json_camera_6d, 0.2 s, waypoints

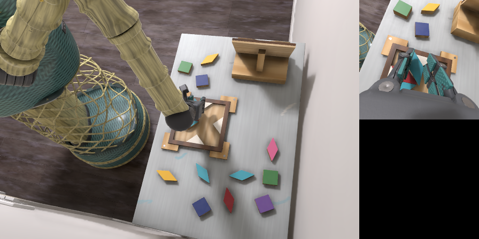R 62 -60 1119, 27 -23 94, 96 14 -24, 33. Camera 1077, -17 -37 -91
{"arm": {"position": [0.062, -0.060, 1.119], "rotation": [0.080, -0.963, -0.259, 0.960, 0.145, -0.240], "gripper": 0.033}}

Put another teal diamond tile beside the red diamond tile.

{"arm": {"position": [0.062, -0.059, 1.120], "rotation": [0.080, -0.963, -0.257, 0.960, 0.144, -0.239], "gripper": 0.024}}
